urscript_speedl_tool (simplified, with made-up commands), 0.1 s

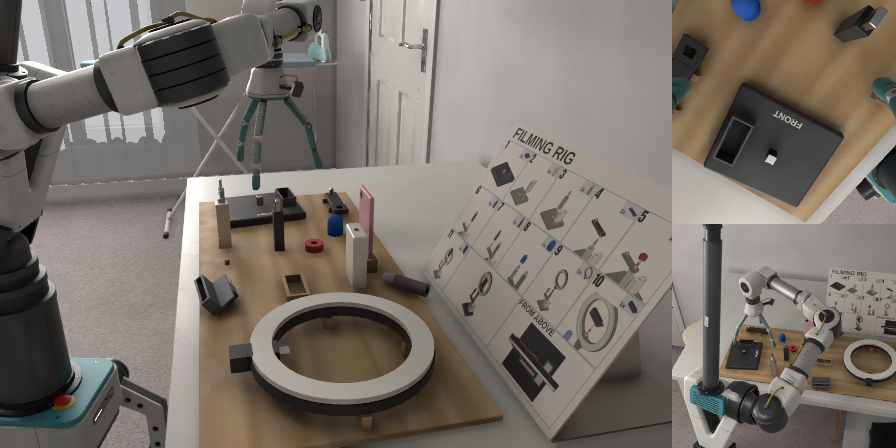R -130 347 1114, 0 100 1, -96 0 -29, 175, tips 0 -99 199, 83 46 201, -89 50 197. Base. Camera 476, 0 39 92, 100 0 0

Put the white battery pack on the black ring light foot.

speedl(in_tool([0.259, -0.057, -0.070, -0.03, 0.07, 0.09]), a=5)
rq_move(0)
set_thumb([0.000, 0.000, 0.000])
set_index([0.000, 0.000, 0.000])
set_middle([0.000, 0.000, 0.000])
set_base([0.000, 0.000, 0.00])
